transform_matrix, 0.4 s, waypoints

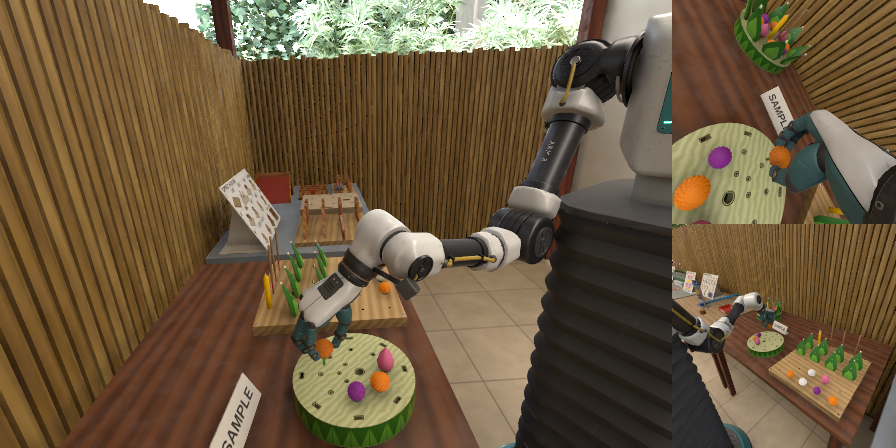R 573 -274 99, 0 -19 -98, 100 -7 1, 27, tips 15 24 124, 24 65 126, 7 67 125, -10 43 56, -22 42 51. Base. Camera 788 150 493, -48 -81 -33, -85 52 -4
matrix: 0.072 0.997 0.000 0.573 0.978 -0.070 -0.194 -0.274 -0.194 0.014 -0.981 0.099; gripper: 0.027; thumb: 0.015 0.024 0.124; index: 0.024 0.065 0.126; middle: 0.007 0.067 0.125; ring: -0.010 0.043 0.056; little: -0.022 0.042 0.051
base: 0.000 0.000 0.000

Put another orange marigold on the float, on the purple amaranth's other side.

matrix: -0.006 1.000 0.013 0.582 0.983 0.008 -0.186 -0.251 -0.186 0.012 -0.982 0.076; gripper: 0.012; thumb: 0.017 0.037 0.121; index: 0.023 0.056 0.124; middle: 0.006 0.062 0.123; ring: -0.010 0.042 0.056; little: -0.022 0.042 0.052
